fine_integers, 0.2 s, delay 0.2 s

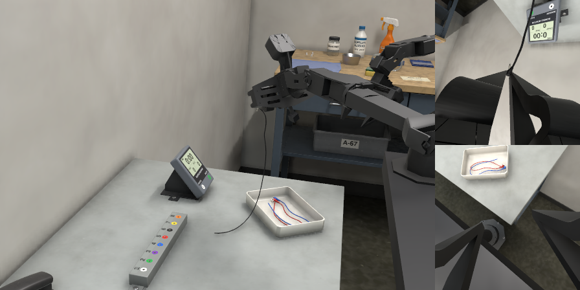R 297 -267 1030, 39 42 -82, 75 -66 2, 66. L 510 -30 1119, 59 -66 -47, 72 69 -6, 5. Camera 350 1075 1440, 21 -91 -36, -97 -24 4
29710,-26661,103048,-25469,-11594,-8046,6600,50994,-2978,111880,7854,19506,-5540,498

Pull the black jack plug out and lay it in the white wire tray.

29703,-26654,103052,-25474,-11610,-8048,6600,47152,-6952,117975,8097,18061,-6303,0
